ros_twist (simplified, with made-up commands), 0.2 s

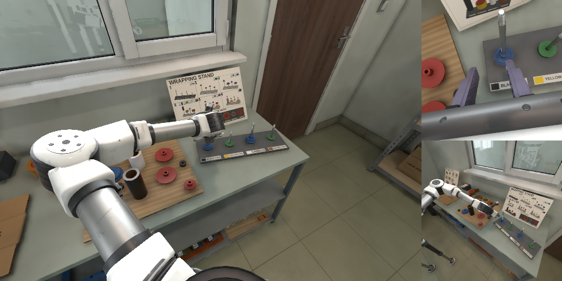R 830 161 143, 59 27 -76, 43 -90 2, 42. Base. Camera 252 17 661, 72 15 -67, 20 -98 0

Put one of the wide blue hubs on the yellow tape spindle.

twist: {linear: {x: -0.114, y: 0.210, z: 0.027}, angular: {x: 0.00, y: -0.01, z: 0.03}}
gripper: {position: 0.042}
cmd_vel: {linear: {x: 0.000, y: 0.000}, angular: {z: 0.00}}
